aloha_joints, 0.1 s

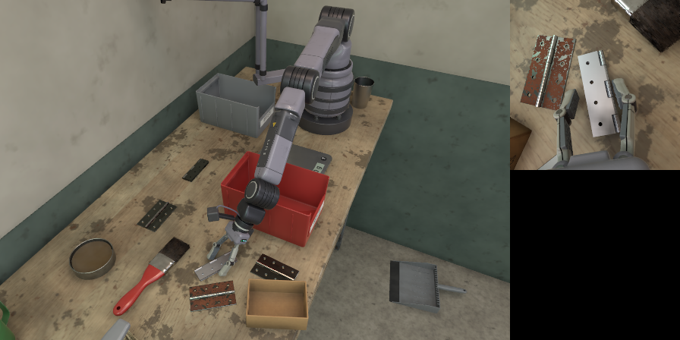R joints 41 89 38 -47 28 -108, 487 -514 17, 17 -60 -79, -97 -26 -1, 43. Camera 1002 -596 763, -71 24 -66, 32 95 0
[0.716, 1.552, 0.664, -0.821, 0.485, -1.892, 0.47]

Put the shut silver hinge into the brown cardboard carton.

[0.716, 1.555, 0.661, -0.821, 0.485, -1.892, 0.33]
